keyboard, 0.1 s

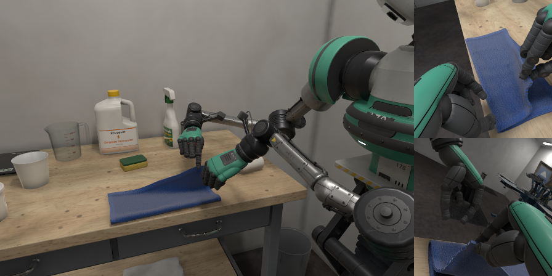R -30 368 786, 9 87 -48, -10 -47 -88, 0, tips 14 40 124, 17 51 125, 7 45 63, -10 43 55, -22 42 51. L 18 386 714, -17 89 43, 93 0 36, 14, tips 15 -26 124, 15 -67 125, 7 -43 74, -10 -40 66, -21 -40 60. Camera 469, 0 33 94, 100 1 0

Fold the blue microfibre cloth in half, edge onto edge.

R> d1 f13 w11
